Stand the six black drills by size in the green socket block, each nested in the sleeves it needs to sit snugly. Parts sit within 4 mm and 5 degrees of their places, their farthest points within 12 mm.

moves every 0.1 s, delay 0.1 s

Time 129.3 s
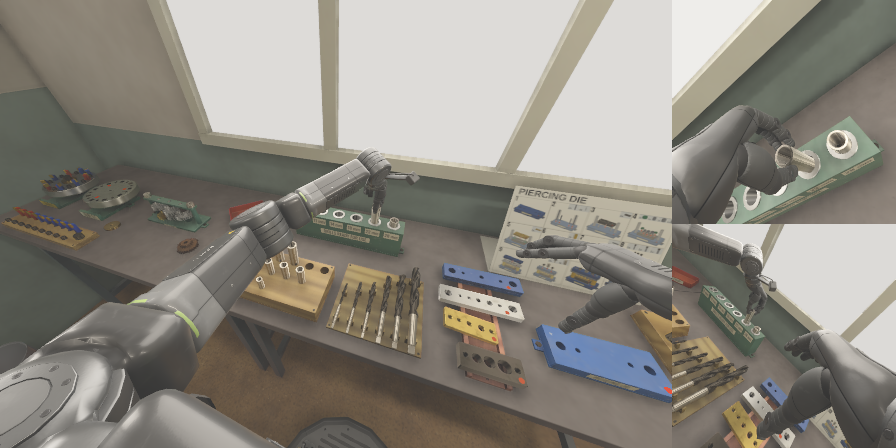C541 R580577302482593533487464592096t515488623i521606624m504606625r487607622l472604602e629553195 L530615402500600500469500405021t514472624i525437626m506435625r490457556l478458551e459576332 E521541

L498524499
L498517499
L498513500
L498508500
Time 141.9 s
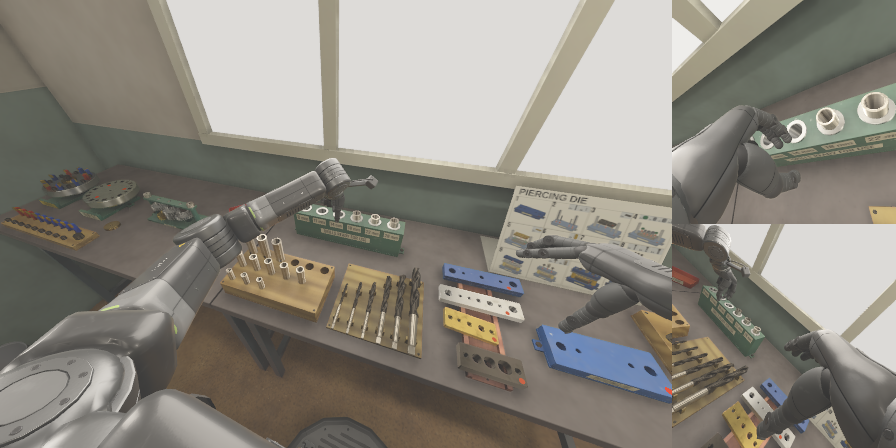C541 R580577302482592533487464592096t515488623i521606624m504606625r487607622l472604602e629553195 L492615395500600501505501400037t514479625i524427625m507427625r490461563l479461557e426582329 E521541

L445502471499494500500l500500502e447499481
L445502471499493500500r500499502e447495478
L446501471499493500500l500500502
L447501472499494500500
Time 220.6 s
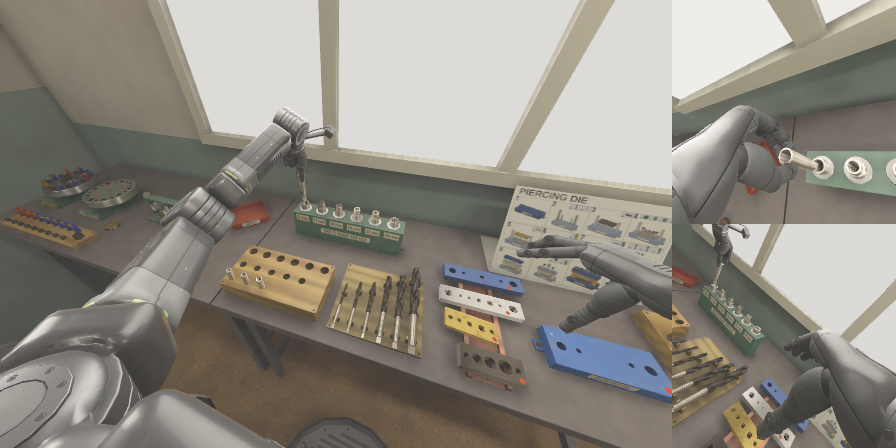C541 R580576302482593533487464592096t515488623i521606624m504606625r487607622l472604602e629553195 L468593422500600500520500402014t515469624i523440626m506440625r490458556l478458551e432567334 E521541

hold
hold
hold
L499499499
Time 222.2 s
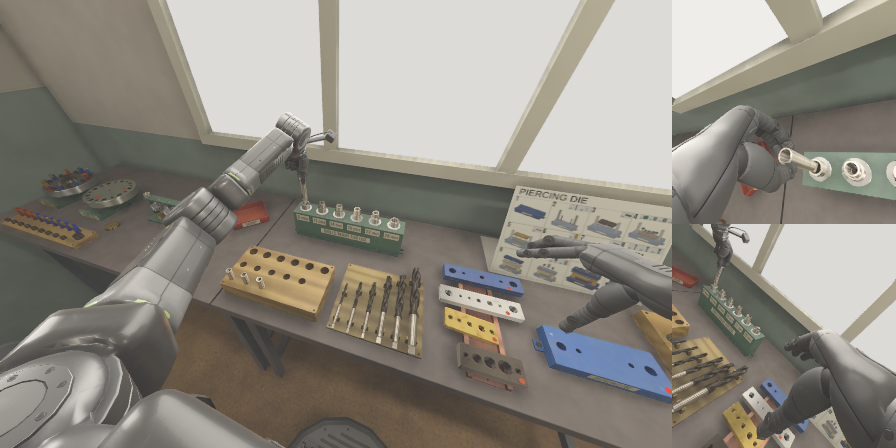C541 R580577302482593533487464592096t515488623i521606624m504606625r487607622l472604602e629553195 L468597423500600500520500402013t514469624i524440626m505440625r490457556l478458551e431568333 E521541

L499498499
hold
hold
L499503499t503473489i498514495m500513494
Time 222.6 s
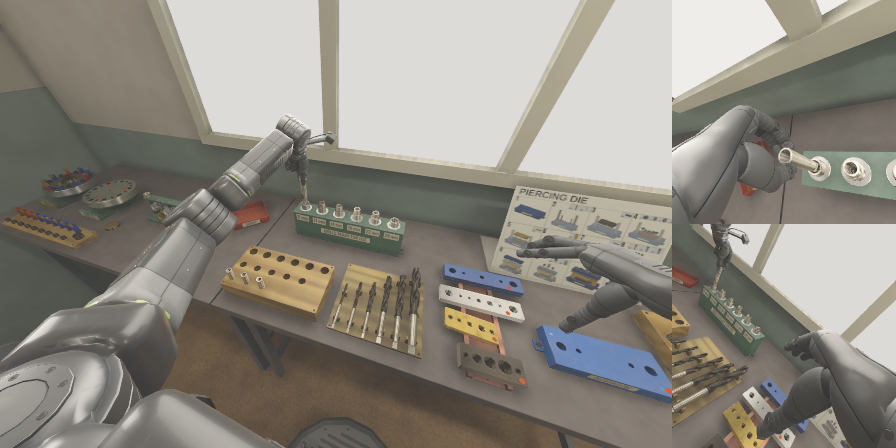C541 R580577302482593533487464592096t515488623i521606624m504606625r487607622l472604602e629553195 L467597423500600500520500402013t514469624i524440626m505440625r490457556l478458551e431568333 E521541

L499509499
L499517499
L499522499
L499525499
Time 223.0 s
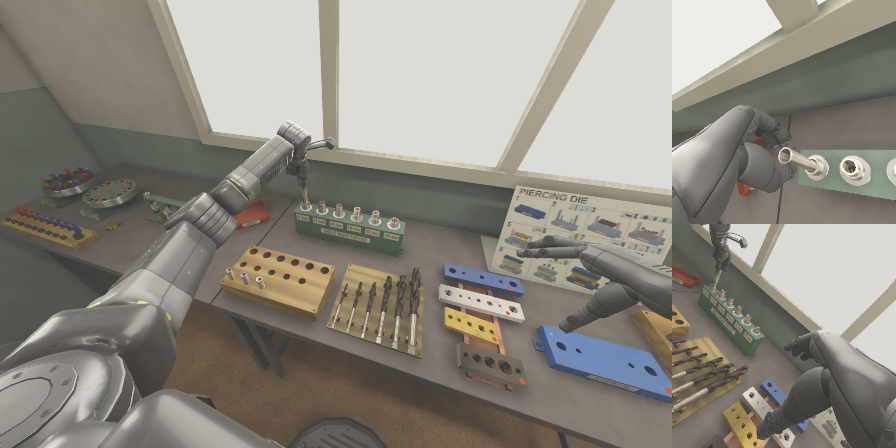C541 R580576302482593533487464592096t515488623i521606624m504606625r487607622l472604602e629553195 L467603423500600501520501402013t514468624i525440626m505440625r490457556l478458551e431571333 E521541

L499528498
L499529499
L499528499
L499526499
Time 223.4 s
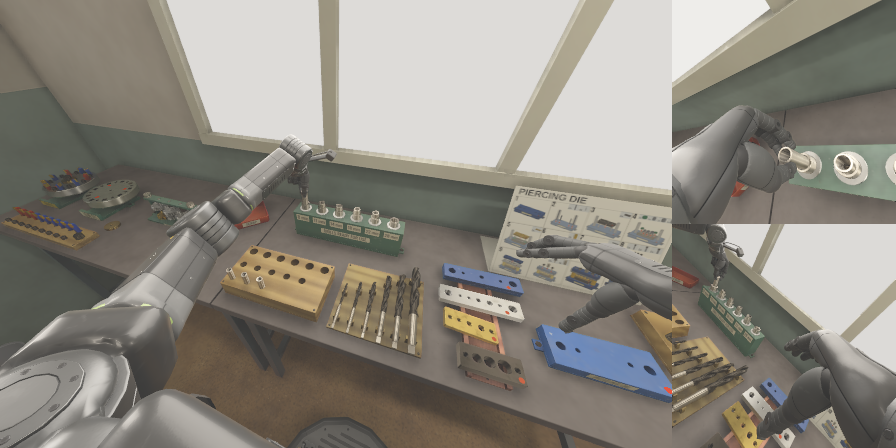C541 R580577302482592533487464592096t515488623i521606624m504606625r487607622l472604602e629553195 L467612423500600501520501402012t514467624i525440626m505440625r490457556l478458551e431576332 E521541

L499522499
L499518499t504475490i496515494
L499515499
hold
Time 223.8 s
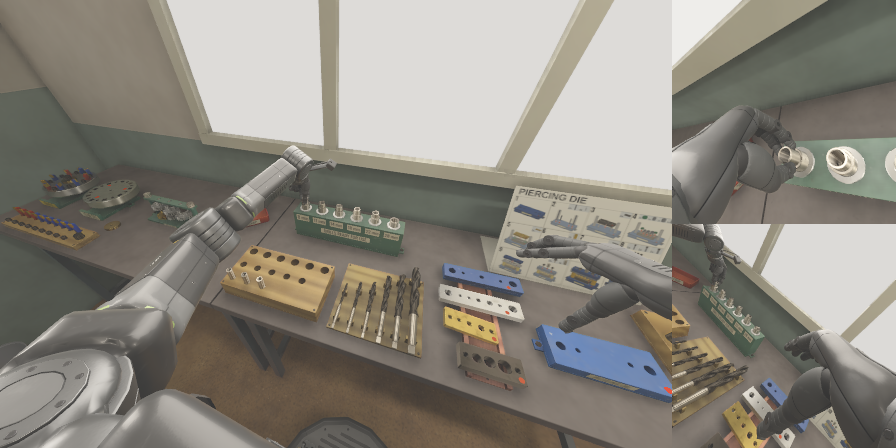C541 R580576302482592533487464592096t515488623i521606624m504606625r487607622l472604602e629553195 L467618423500600501520501402012t513467623i526440625m505440625r490457556l478458551e431578331 E521541

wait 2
L499502499t503487496i497507498m501507497
L499500499t501500500i500501500m500501500
L499499500t500501500i500499500m500499500
L499499500t500501500i500499500m499499500
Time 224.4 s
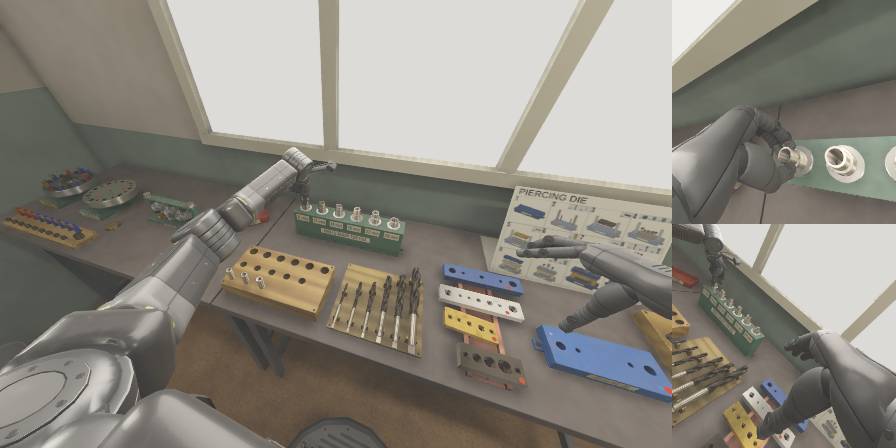C541 R580577302482593533487464592096t515488623i521606624m504606625r487607622l472604602e629553195 L467618423500600500520500402015t513470624i526440626m505439626r490457556l478458551e431578331 E521541

L499494499500501500500t500501500i500498500m500498500
L499487498500502500500t500502500i500497500m500497500
L497480494500504500500t501506500i500492500m501493500r500502503l501502502
L495478487500506500500t501502500i499496500m501497500l501502503
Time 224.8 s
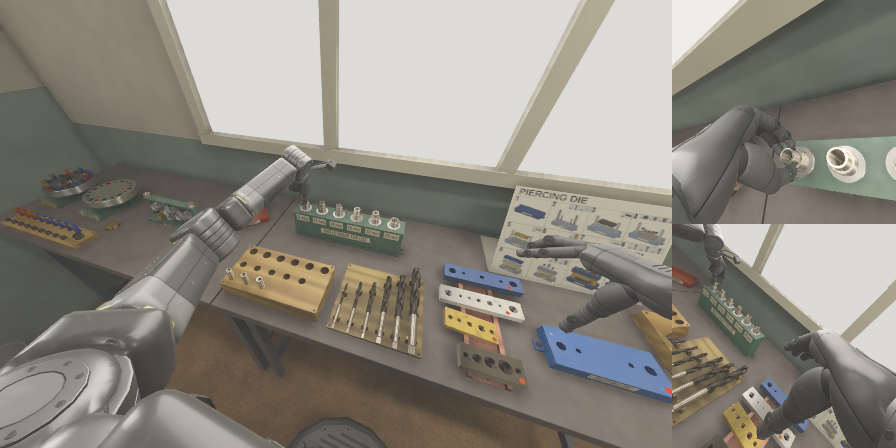C541 R580577302482593533487464592096t515488623i521606624m504606625r487607622l472604602e629553195 L467615422500600500518500402020t513472624i526437626m505437626r490457556l478458551e430577331 E521541

L490483473500509500500t501502500i499496500m501496500r500501503l501503504e464500490
L486492460500511500500t501500500i499500499m501499499r500501506l500501505
L482501451500514500500m501499500r500501505
L481507446499516499500t501499501i499500500r500501504l500500503
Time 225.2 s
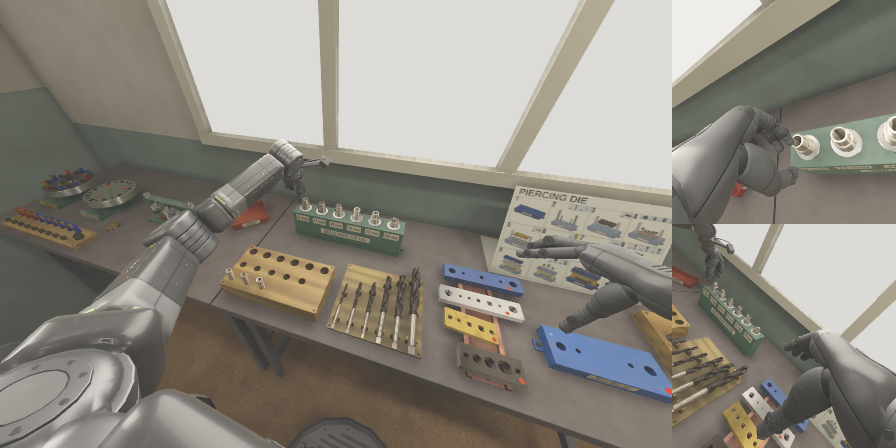C541 R580577302482593533487464592096t515488623i521606624m504606625r487607622l472604602e629553195 L463610411500600501506501400027t514474624i525433625m506432625r490459562l478461556e412579325 E521541

L481511445499518499500t501499500r500500502
L481513445499519500500t501500500r500500502l501500502
L481515446499519500500t500499500i500501500m500501500e449486462
L482516445499520500500
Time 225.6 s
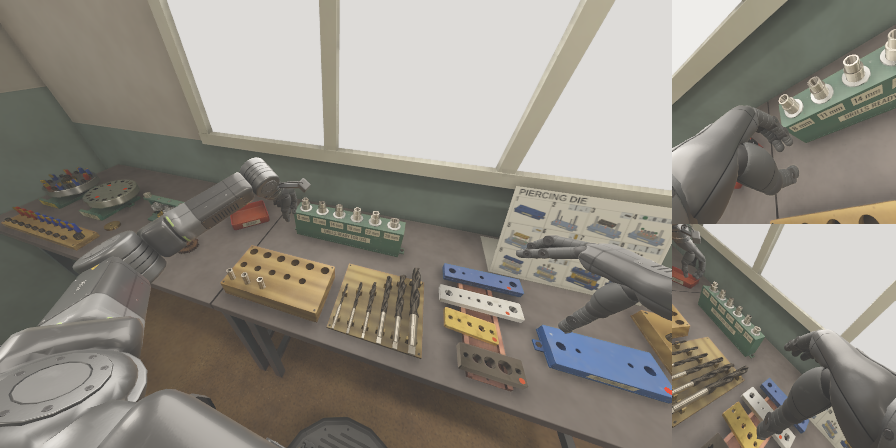C541 R580577302482593533487464592096t515488623i521606624m504606625r487607622l472604602e630553195 L456615390500600501481501402026t515474624i524432626m507432626r490460565l479461559e391578310 E521541

L482516445499520500500t500495499i500503499m500503499r500500499l500500499
L482515446499519499500t500499500i500501500m500501500r500500501l500501500
L481515446499518499500l500500501
L482515447499516500500r500500501l500500501
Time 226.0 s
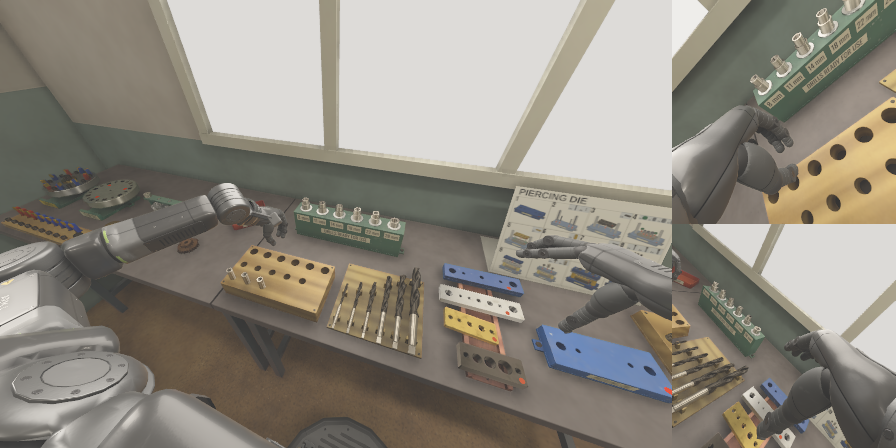C541 R580577302482593533487464592096t515488623i521606624m504606625r487607622l472604602e630553195 L449621369500600501456501410022t515471624i524434625m507434625r490460566l479461559e376565295 E521541

L483514450499514500500
L485513456499512500500
L489510467500508499500
L493506479500504499500
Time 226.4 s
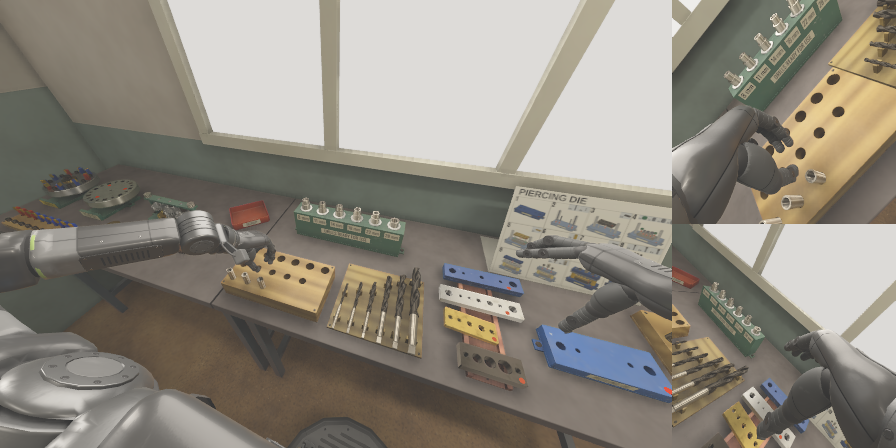C541 R580577302482592533487464592096t515488623i521606624m504606625r487607622l472604602e630553195 L442627350500600500440500420023t515472624i524434626m507434626r490460566l478461560e370548285 E521541

L497503491499502500500
hold
hold
hold
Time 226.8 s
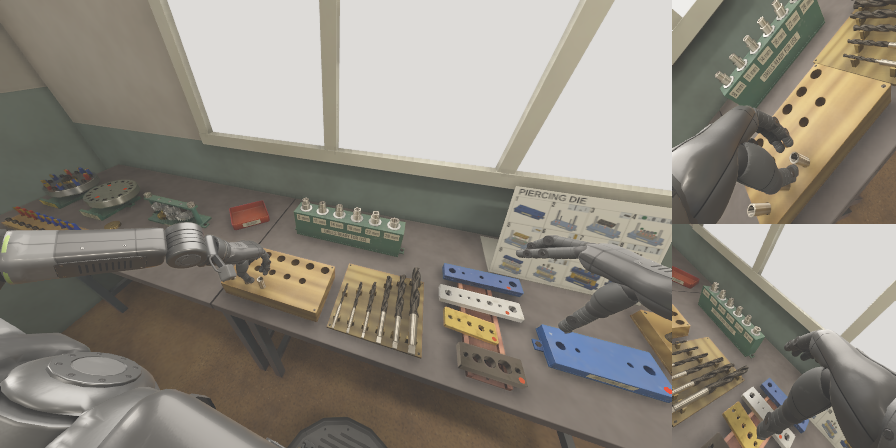C541 R580577302482593533487464592096t515488623i521606624m504606625r487607622l472604602e630553195 L441628346500600500438500421023t515472624i524434626m507434626r490460566l478461560e370546284 E521541

L500499500
L501502500
L501508500
L501514500t500495500i500505500m500506500
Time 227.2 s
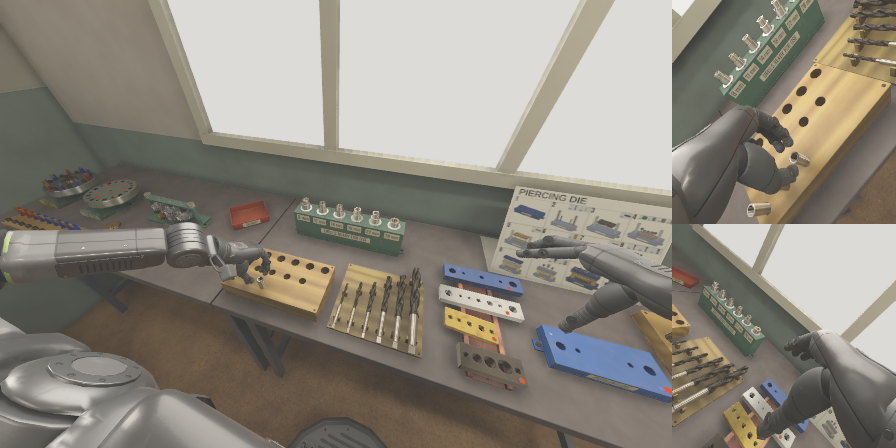C541 R580577302482592533487464592096t515488623i521606624m504606625r487607622l472604602e630553195 L441629346500600500438500421023t515472624i524434626m507434626r490460566l478461560e370547285 E521541

L501516500
L501512500t500495500i500506500m500506500
Lt500496500i500506500m500506500
Lt500496500i500506500m500506500
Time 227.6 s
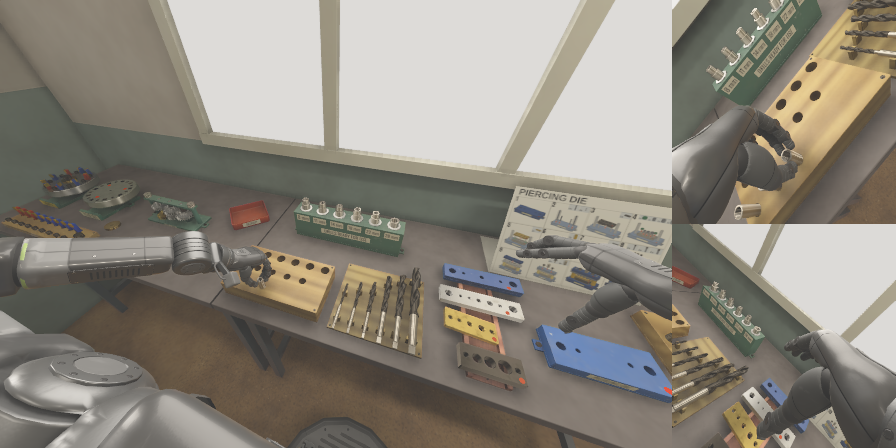C541 R580577302482593533487464592096t515488623i521606624m504606625r487607622l472604602e630553195 L441634346500600500438500421012t515467625i524440626m507440626r490460566l478461560e370549286 E521541

Lt500499499i500502499m500501499
Lt501492497i499503498m499504497r500500498l500500498
Lt502485495i498506497m499507496r500500497l501500497
Lt502481494i498509497m499509496r500500497
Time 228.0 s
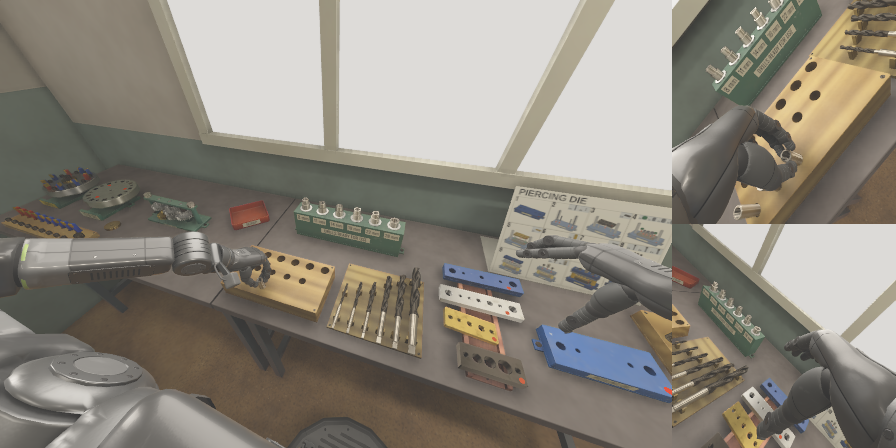C541 R580577302482593533487464592096t515488623i521606624m504606625r487607622l472604602e630553195 L441634346500600500438500421009t515466624i524441625m506441625r490460565l478461558e370549286 E521541

Lr500500497l501499497
Lt501489497i499507498m500506498r500500497
L501499502t500490497r500500497l501500498
L501498502m500506497r500500497l500500498
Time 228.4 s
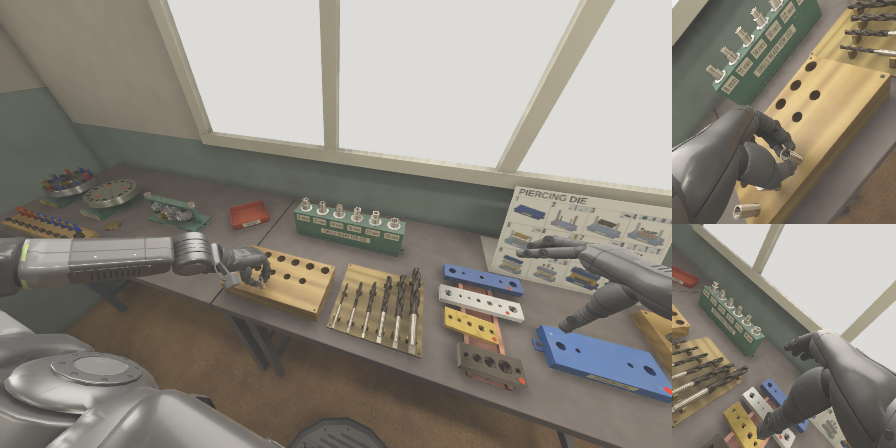C541 R580577302482593533487464592096t515488623i521606624m504606625r487607622l472604602e630553195 L441634346500600500438500421009t515465624i524441625m506441626r490460561l479460555e370550286 E521541

Ll500500498
L501499501i498506498r500499497l500500498
Ll500499498
hold
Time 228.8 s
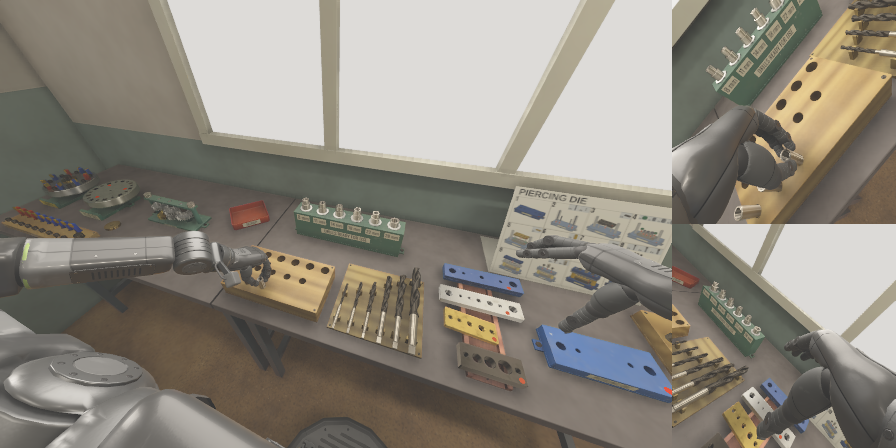C541 R580577302482593533487464592096t515488623i521606624m504606625r487607622l472604602e630553195 L441634346500600500438500421009t515465624i524441625m506441625r490459558l479460553e370550286 E521541

L501498500r500499498
L501493500500499500500
L500486500500498500500l500499499
L500473500501496500500r499499499
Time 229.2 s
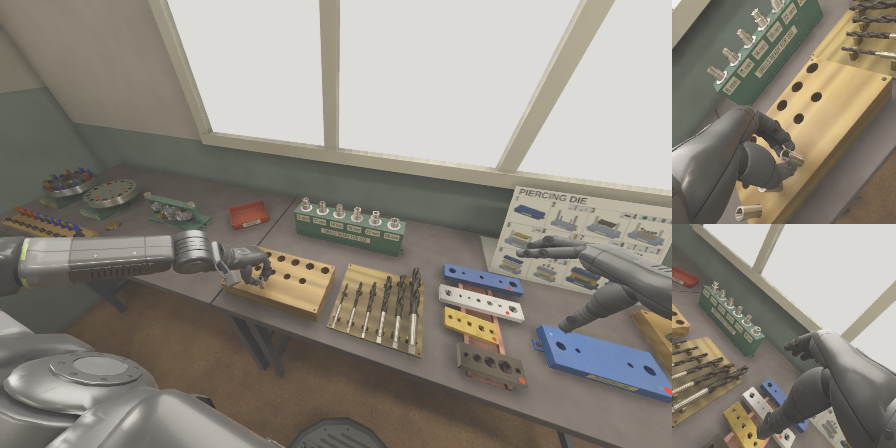C541 R580577302482593533487464592096t515488623i521606624m504606625r487607622l472604602e630553195 L441632346500600500439500421009t515465624i524441625m506441625r490458556l478459552e370548285 E521541

L501461501501493500500
L503450503500491500500t500488496i499507498r499499499
L506445506500489500500t501486495i499508497m500507497
L512447513500488500500t501484494i498509497m500508497r500499500
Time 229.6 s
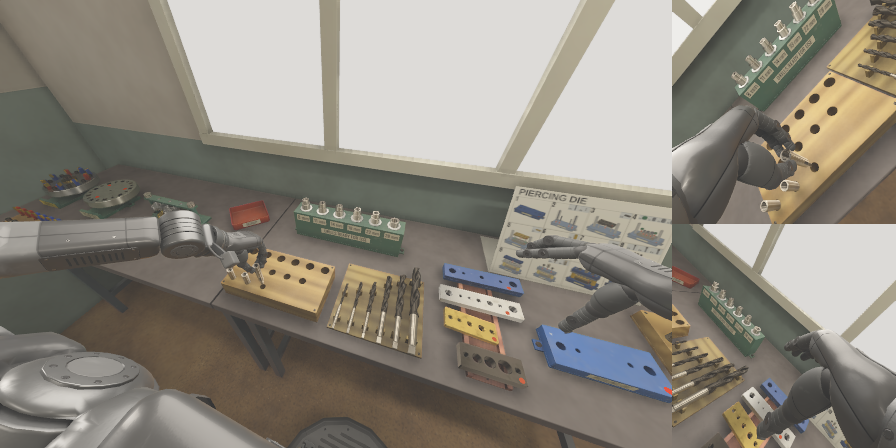C541 R580577302482593533487464592096t515488623i521606624m504606625r487607622l472604602e630553195 L442614347500600501449501414009t515465624i524441625m506441625r490458556l478458551e369542282 E521541

L519454521500486500500t501483494m500509496
L526463530500486500500
L531470536500485500500t501484494e530571555
L534478541500485500500
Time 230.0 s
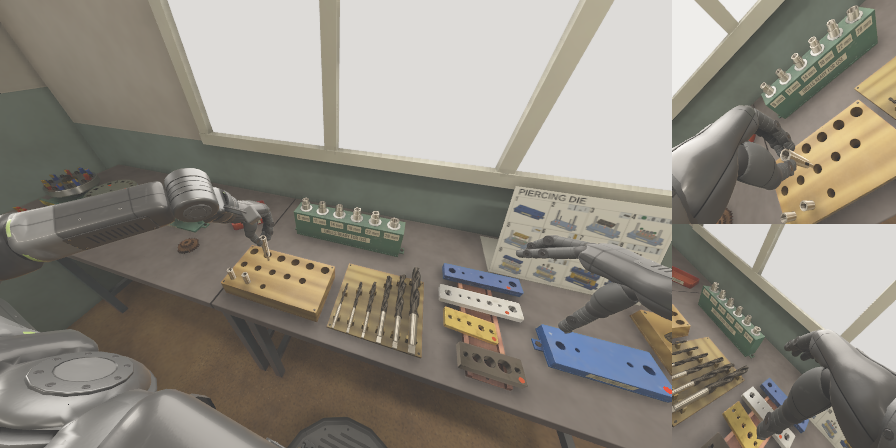C541 R580577302482593533487464592096t515488623i521606624m504606625r487607622l472604602e630553195 L451598358501600501467501406008t515465624i524441626m507441625r490457556l478458551e375561295 E521541

L536483542501485500500
L538489542501484501500
L539492541501484501500
L538495541501485501500
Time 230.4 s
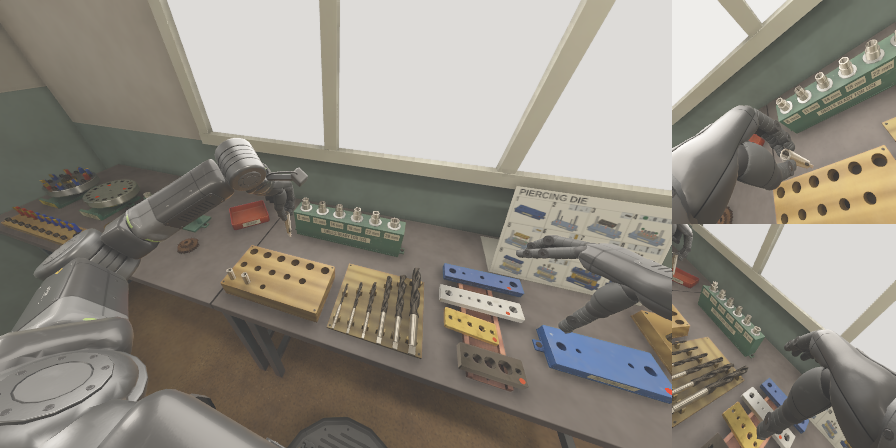C541 R580577302482593533487464592096t515488623i521606624m504606625r487607622l472604602e629553195 L466592374501600501488501401008t515465624i524441626m507441625r490457556l478458551e398577317 E521541

L537497542501486501500
L537499543501486501500
L537500543502487500500
L537501543502487500500e555490521
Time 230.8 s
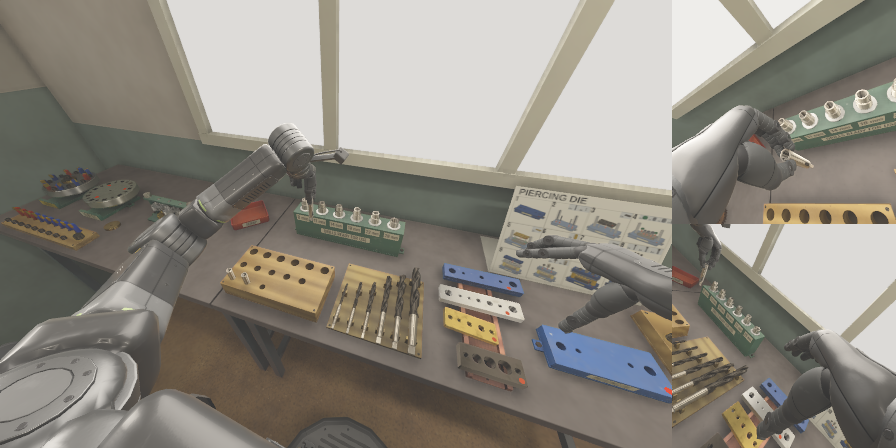C541 R580577302482593533487464592096t515488623i521606624m504606625r487607622l472604602e629553195 L481592391500600501507501400008t515465624i524441626m507441625r490457556l478458551e421577329 E521541

L535500541502489501500e553486517
L530500536501491501500e548485512
L525500530501494500500
L519501524502497500500
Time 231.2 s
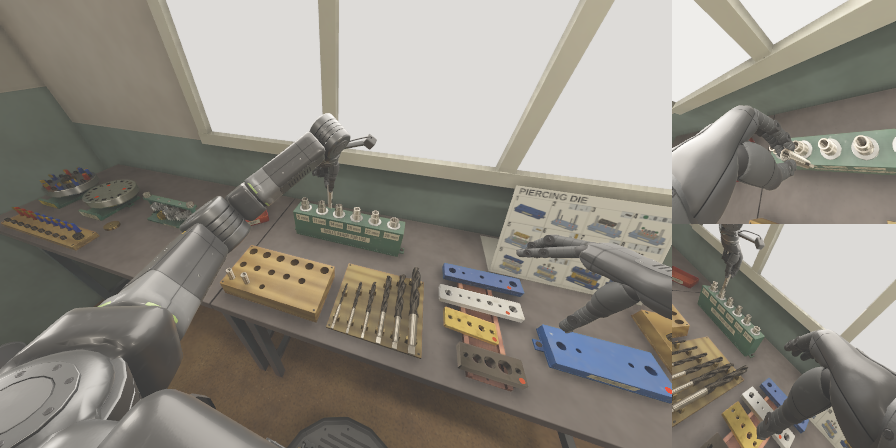C541 R580576302482593533487464592096t515488623i521606624m504606625r487607622l472604602e629553195 L494592405500600501520501402008t515465624i524441626m507441625r490457556l478458551e440571334 E521541

L514503520502499500500
L509505515
L506505510
L503503505
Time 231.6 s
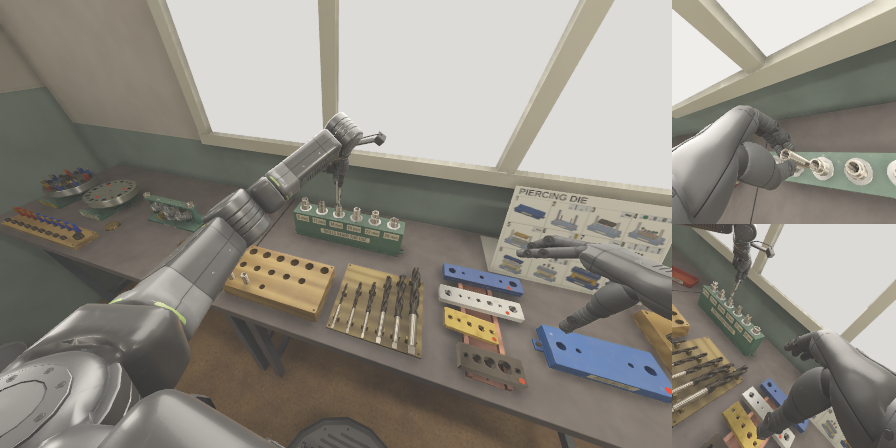C541 R580577302482593533487464592096t515488623i521606624m504606625r487607622l472604602e629553195 L499593412499600502520502402008t515465624i524441625m507441625r490457556l478458551e449569334 E521541

hold
hold
hold
hold
hold
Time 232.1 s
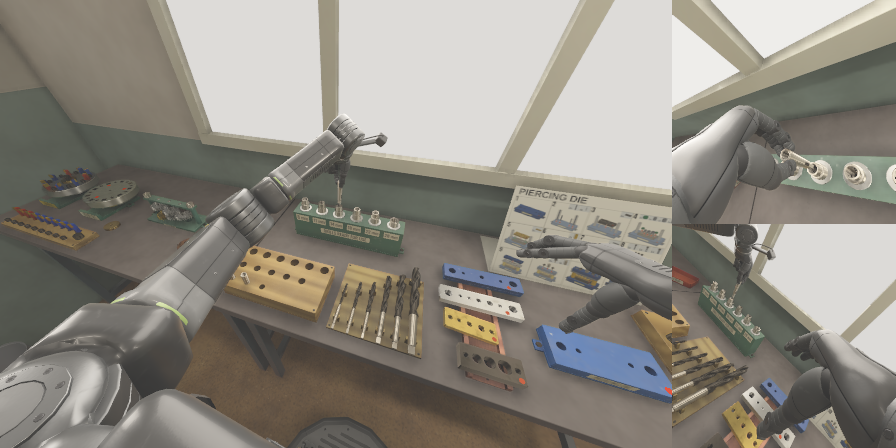C541 R580577302482593533487464592096t515488623i521606624m504606625r487607622l472604602e629553195 L500594413499600503520503402008t515465624i524441625m507441625r490457556l478458551e449569334 E521541

L497500499
hold
L497499499
hold
hold
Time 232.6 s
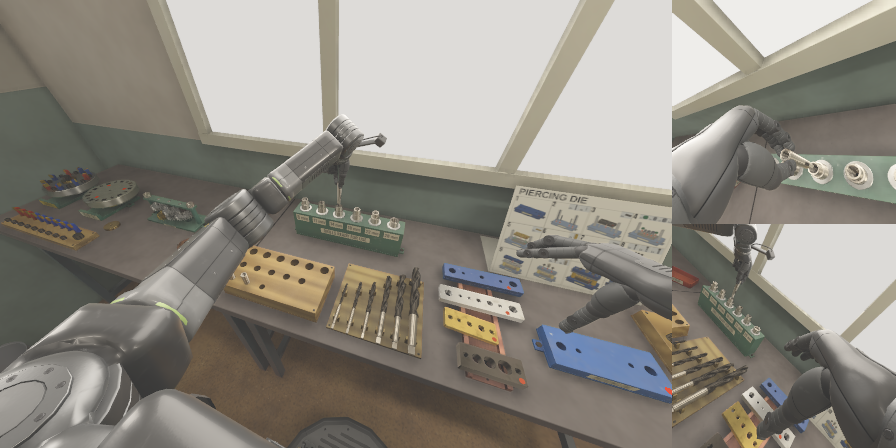C541 R580577302482593533487464592096t515488623i521606624m504606625r487607622l472604602e629553195 L499594412499600503520503402008t515465624i524441625m507441625r490457556l478458551e449569334 E521541

hold
L500502498499500500500
L501505498
L500508498
L499508499
